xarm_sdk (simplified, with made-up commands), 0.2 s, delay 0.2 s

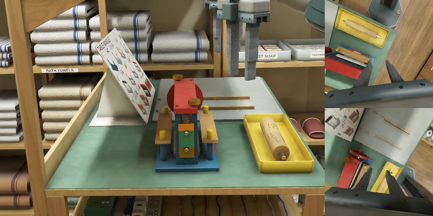R 588 -155 258, 0 -1 -100, -93 -37 0, 50. L 567 164 258, 0 0 -100, -57 82 0, 51. Base. Camera 639 1187 504, 11 -95 -31, -99 -10 -4
right.set_servo_cartesian([587.5, -155.3, 258.1, -180.0, -0.4, -68.4])
right.set_gripper_position(333)
left.set_servo_cartesian([567.4, 164.0, 258.2, 179.8, 0.1, -145.5])
left.set_gripper_position(336)
base.move(0.0, 0.0, 0.0)

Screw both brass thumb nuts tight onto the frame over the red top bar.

finish()
